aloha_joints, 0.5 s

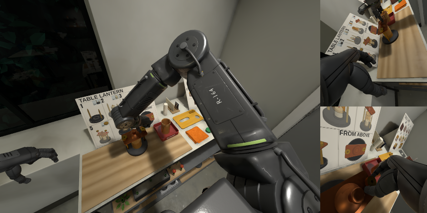R joints 122 11 -139 109 90 -75 150, 488 -136 137, 0 0 -100, 44 -90 0, 15, tips 13 20 105, 12 57 105, 6 38 53, -8 36 47, -18 35 43. L joints 117 76 -118 121 107 -50 -20, 440 235 205, -1 -1 -100, -52 85 0, 60, tips 13 -3 105, 20 -76 105, 5 -76 105, -9 -34 55, -18 -33 50. Torso joints 771. Base. Camera 129 -39 591, 67 -37 -64, -49 -87 0
[2.049, 1.321, -2.065, 2.106, 1.869, -0.869, -0.351, 0.75, 0.013, -0.003, 0.105, 0.020, -0.076, 0.105, 0.005, -0.076, 0.105, -0.009, -0.034, 0.055, -0.018, -0.033, 0.050, 2.123, 0.199, -2.426, 1.896, 1.567, -1.309, 2.613, 0.18, 0.013, 0.020, 0.105, 0.012, 0.057, 0.105, 0.006, 0.038, 0.053, -0.008, 0.036, 0.047, -0.018, 0.035, 0.043, 0.771, 0.000, 0.000, 0.000]

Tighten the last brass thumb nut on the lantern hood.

[2.050, 1.321, -2.065, 2.105, 1.870, -0.870, -0.352, 0.75, 0.013, -0.003, 0.105, 0.020, -0.076, 0.105, 0.005, -0.076, 0.105, -0.009, -0.034, 0.054, -0.018, -0.033, 0.050, 2.082, 0.651, -2.370, 2.186, 0.869, -0.954, 1.785, 0.23, 0.011, 0.017, 0.104, 0.012, 0.059, 0.105, 0.006, 0.037, 0.058, -0.008, 0.034, 0.050, -0.018, 0.034, 0.046, 0.770, 0.000, 0.000, 0.000]
